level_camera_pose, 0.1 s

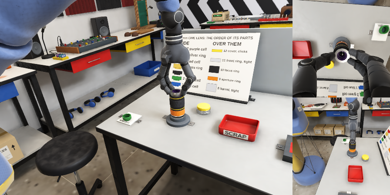R 81 323 731, 0 100 0, -80 0 60, 37, tips 0 -29 176, 15 30 178, -15 30 178. Camera 468, -5 43 90, 99 12 0
R520581433500600500420500560037t500500500i500500500m500500500

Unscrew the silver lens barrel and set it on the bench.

R520581433500600500403500523022t500518494i500483495m500484495
